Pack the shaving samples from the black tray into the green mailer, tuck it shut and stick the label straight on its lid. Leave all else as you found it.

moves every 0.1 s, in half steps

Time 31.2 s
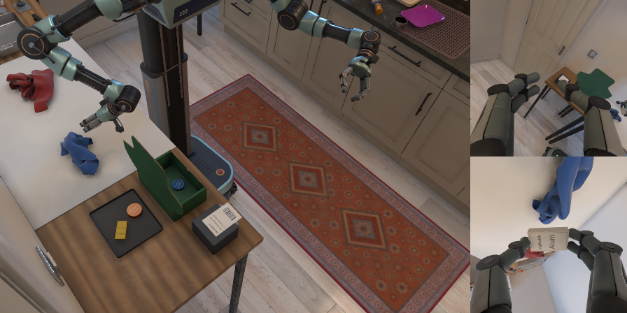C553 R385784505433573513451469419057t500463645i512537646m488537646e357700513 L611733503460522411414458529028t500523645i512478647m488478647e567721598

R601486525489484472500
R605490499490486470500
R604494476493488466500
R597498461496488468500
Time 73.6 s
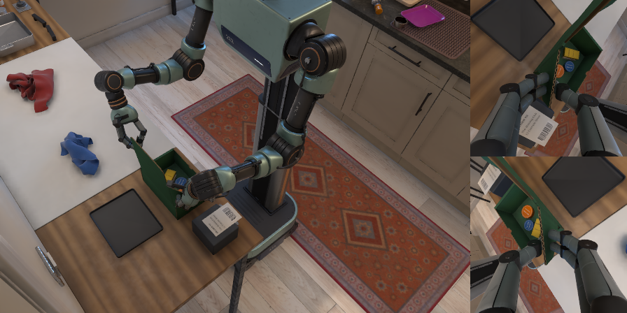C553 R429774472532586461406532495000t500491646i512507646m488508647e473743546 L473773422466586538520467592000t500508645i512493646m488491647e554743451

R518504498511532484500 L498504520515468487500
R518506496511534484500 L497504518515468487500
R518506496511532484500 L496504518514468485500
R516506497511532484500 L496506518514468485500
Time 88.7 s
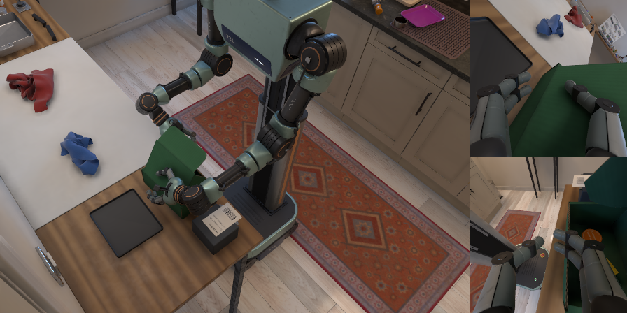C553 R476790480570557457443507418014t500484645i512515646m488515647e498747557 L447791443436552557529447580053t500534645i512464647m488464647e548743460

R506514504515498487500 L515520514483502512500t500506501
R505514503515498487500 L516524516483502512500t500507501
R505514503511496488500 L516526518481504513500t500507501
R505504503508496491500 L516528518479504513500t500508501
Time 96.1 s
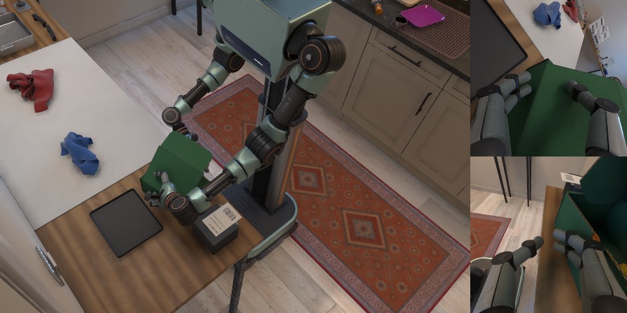C553 R485809470552545428429477434014t500484645i512515646m488515646e511746562 L445793444450550571523428566055t500537646i512464647m488464647e537738450

Rm500502501 L496498514498510501500
R503502501 L503500509
R503502501500500500500
hold
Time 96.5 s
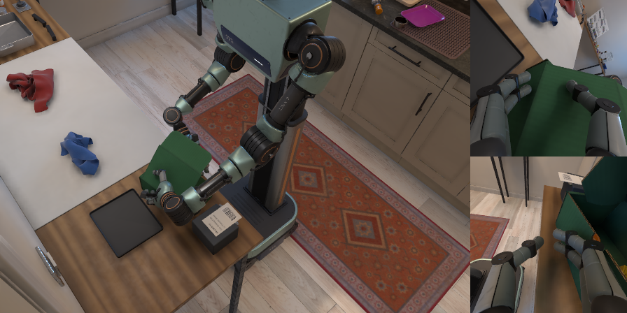C553 R485809470550545427427477436014t500484645i512515646m488516647e511745562 L444793445453550573526429565056t500537646i512464647m488464647e534736449

hold
R503488522499498496500
R503470541497496491500
R505446553496494487500m500499500
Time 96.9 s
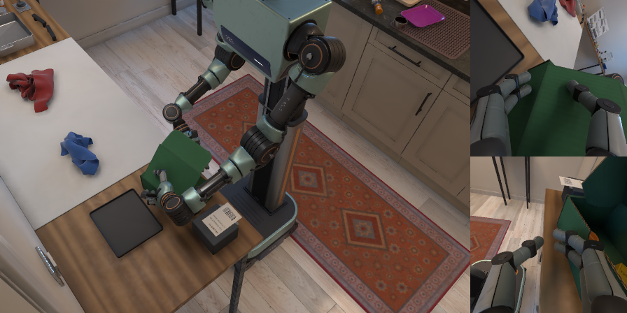C553 R485805474553543427427479435015t500484645i512515646m488516647e512745566 L444793445453550573526429565057t500539646i512464647m488464647e534736449

R506426555495494485500
R511418553498494488500 Lt500499500
R519416551504492492500
R519412544507490496500
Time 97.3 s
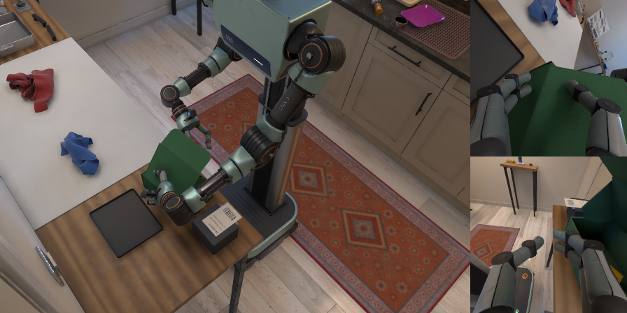C553 R487788485559538429429484432014t500484645i512515646m488515647e514743577 L444793445453550573526429565057t500538646i512464647m488464647e534736449

R515410537512488498500 Lt500499500
R500408519517486501500 Lt500498499
R485410499519484500500
R473432477515486499500
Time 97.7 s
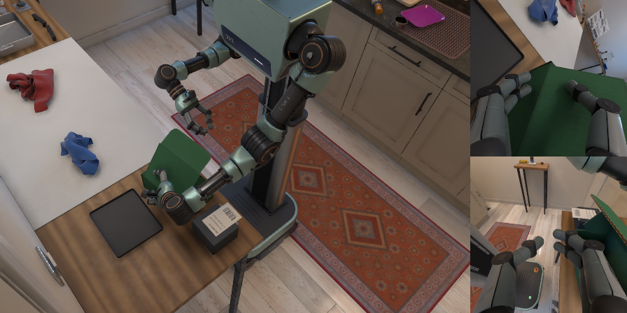C553 R487768489566546440436493424014t500484645i512515646m488515647e513743577 L444793445453550573526429565056t500537645i512464647m488464647e534736449

R471458470510490499500 L503498503
R482482479504494501500
Lt500501501
hold
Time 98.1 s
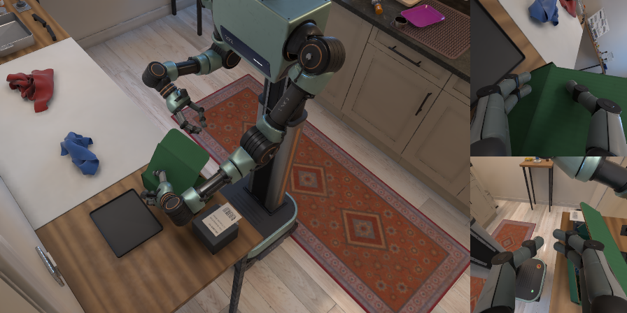C553 R483762485568549446440496420014t500484645i512515646m488515647e507746568 L444794445453550573526429565055t500536645i512464647m488464647e534736449

hold
hold
hold
R502504499
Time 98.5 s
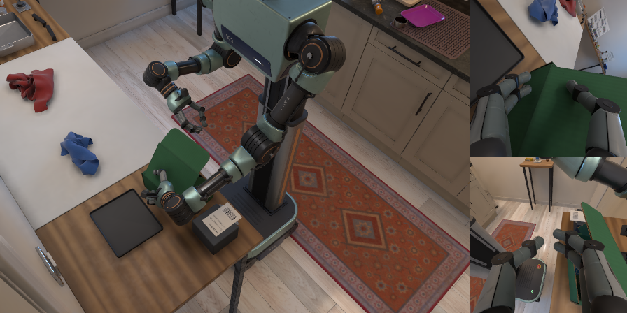C553 R483762485568549446439496420014t500484645i512515646m488515647e508746568 L444793445453550573526429565056t500537646i512464647m488464647e534736449

hold
R503504501
hold
hold
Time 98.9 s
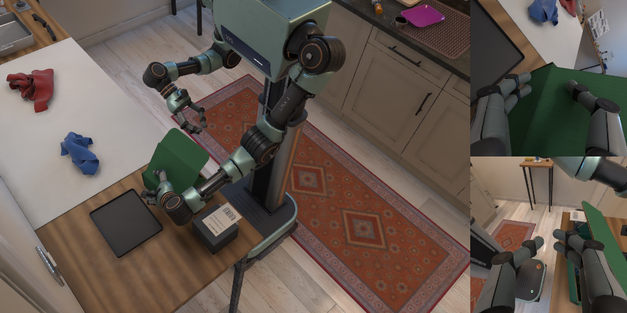C553 R483762485568549446440496420014t500484645i512515646m488515647e508746568 L444793445453550573526429565056t500537646i512464647m488464647e534736449

R503502503
R501498497500502500500 L506498504503498497500
R499490490500504500500 L508500506509496491500
R496484482499506498500 L511502507515494487500
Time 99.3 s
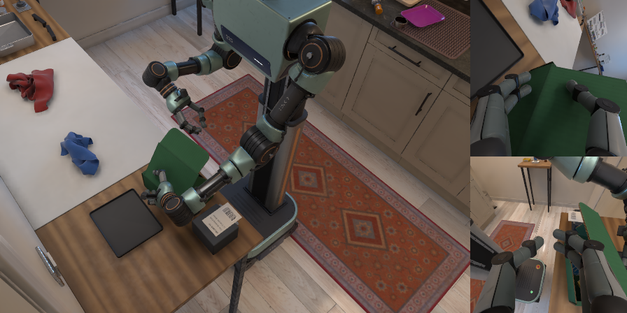C553 R483761484567549445438496421014t500484645i512515646m488515647e508746567 L444794445454549574522426563056t500537646i512464647m488464647e534736448

R496482480499508498500 L511502509514492485500
R496490482500508500500 L511500507511494488500
R499504490
R499512496 L506496506502500499500
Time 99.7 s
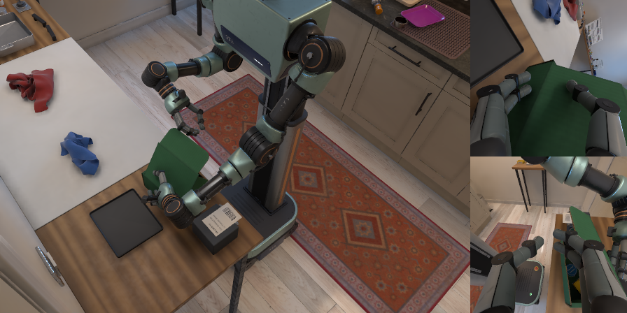C553 R481759479565548442435496424014t500484645i512515646m488515647e508746563 L445794445455547576514420558056t500537646i512464647m488464647e533735447

R501518502499498503500
R501518504499498504500
R503520503499498504500m500501500
R504520505499496504500
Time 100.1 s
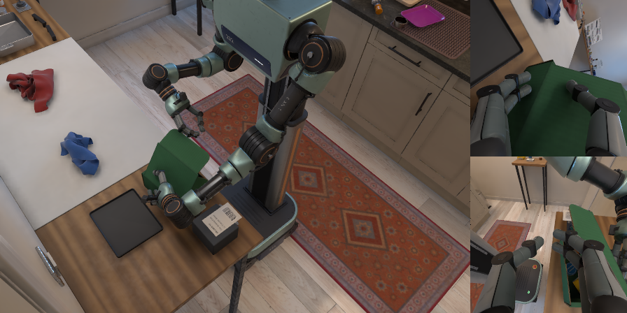C553 R481763480564550442436494423013t500484645i512515646m488512646e509746564 L445794446455546576514419557056t500537646i512464647m488464647e533734447

R506524506498496507500m500503500
R506528506499496509500m500504500
R506528506497494509500m500505500 Lt500500499
R505530509497494509500m500506501
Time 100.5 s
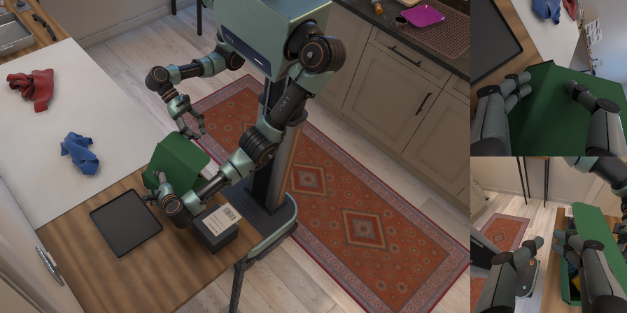C553 R482768481563553443439488422013t500484645i512515646m488513645e511745564 L445794446455546576514419557056t500537645i512464647m488464647e533734447

R505532509497492509500
R503532508497492511500m500505502
R502530506497492511500
R502526506499494509500 Lt500500501
